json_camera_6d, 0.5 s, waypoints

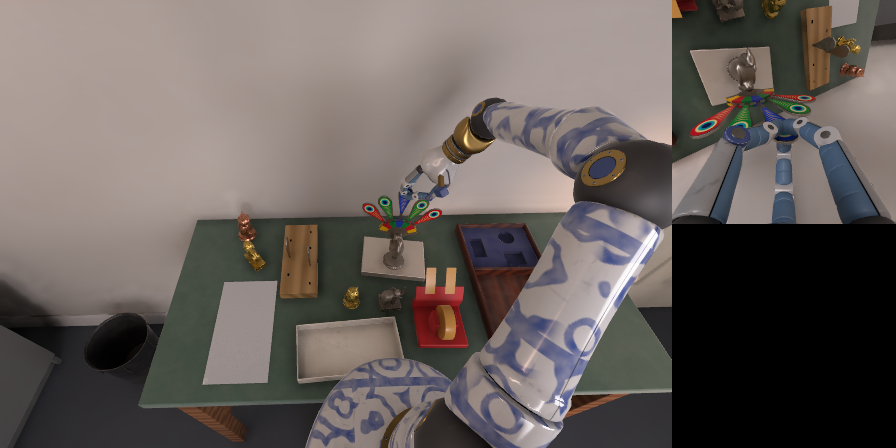R 174 -76 809, -47 48 73, -65 -75 7, 0, tips 0 -7 145, 6 2 146, -9 5 146. Base. Head -2 50. Camera 826, 0 -64 -76
{"arm": {"position": [0.174, -0.076, 0.809], "rotation": [-0.589, 0.446, -0.674, -0.654, -0.753, 0.074], "gripper": 0.000, "thumb": [0.000, -0.007, 0.145], "index": [0.006, 0.002, 0.146], "middle": [-0.009, 0.005, 0.146]}, "base": [0.000, 0.000, 0.000], "head": [-0.029, 0.870]}

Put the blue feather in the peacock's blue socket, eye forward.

{"arm": {"position": [0.174, -0.072, 0.814], "rotation": [-0.589, 0.445, -0.674, -0.654, -0.753, 0.075], "gripper": 0.015, "thumb": [0.000, 0.009, 0.135], "index": [-0.017, -0.010, 0.128], "middle": [0.015, -0.009, 0.129]}, "base": [0.000, 0.000, 0.000], "head": [-0.029, 0.870]}
